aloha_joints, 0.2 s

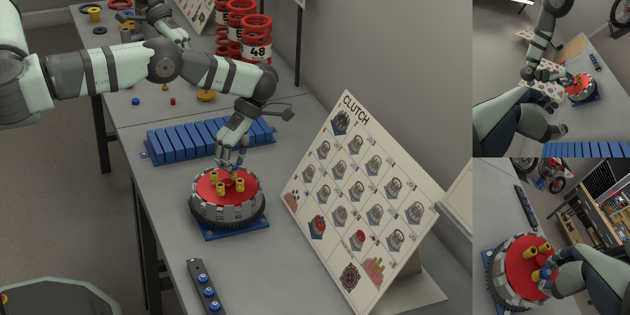R joints 98 0 -7 38 -64 -99 -140, 519 -215 119, -1 0 -100, -92 -39 1, 20, tips 12 23 104, 20 57 106, 5 56 106, -8 34 55. L joints 139 28 30 117 -6 -11 -54, 458 31 253, -5 -26 -97, -51 84 -20, 29, tips 13 -18 105, 20 -60 105, 5 -60 106, -8 -34 55. Torso joints 698. Base. Camera 95 -1469 1054, 27 78 -57, 94 -33 -1
[2.431, 0.491, 0.522, 2.039, -0.100, -0.196, -0.939, 0.36, 0.013, -0.018, 0.105, 0.020, -0.060, 0.105, 0.005, -0.060, 0.106, -0.008, -0.034, 0.055, 1.719, -0.001, -0.119, 0.671, -1.115, -1.732, -2.441, 0.25, 0.012, 0.023, 0.104, 0.020, 0.057, 0.106, 0.005, 0.056, 0.106, -0.008, 0.034, 0.055, 0.698, 0.000, 0.000, 0.000]

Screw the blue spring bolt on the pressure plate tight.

[2.429, 0.490, 0.522, 2.036, -0.101, -0.198, -0.940, 0.36, 0.013, -0.018, 0.105, 0.020, -0.060, 0.105, 0.005, -0.060, 0.106, -0.008, -0.034, 0.055, 1.718, -0.006, -0.131, 0.666, -1.127, -1.726, -2.445, 0.22, 0.012, 0.025, 0.105, 0.020, 0.057, 0.105, 0.006, 0.056, 0.105, -0.008, 0.034, 0.055, 0.698, 0.000, 0.000, 0.000]
